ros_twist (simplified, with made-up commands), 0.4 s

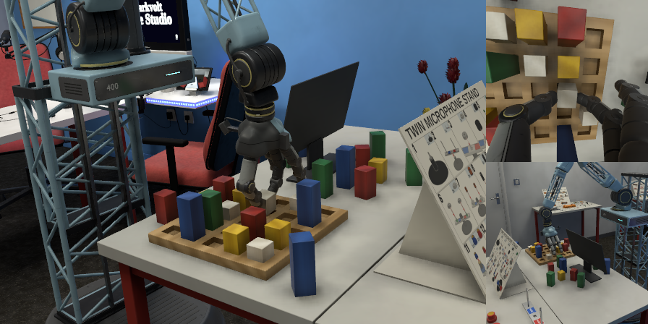R 656 -36 865, -10 10 -99, -7 99 11, 29, tips 0 -28 175, 30 95 176, 0 25 177, -30 100 175. Camera 1394 -863 1302, -66 68 -31, 73 67 -7

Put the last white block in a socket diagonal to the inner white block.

twist: {linear: {x: 0.011, y: -0.010, z: -0.008}, angular: {x: 0.00, y: 0.00, z: 0.00}}
gripper: {position: 0.014}
thumb: {thumb_x: 0.000, thumb_y: 0.000, thumb_z: 0.000}
index: {index_x: 0.000, index_y: 0.000, index_z: 0.000}
middle: {middle_x: 0.000, middle_y: 0.000, middle_z: 0.000}
ring: {ring_x: 0.000, ring_y: 0.000, ring_z: 0.000}
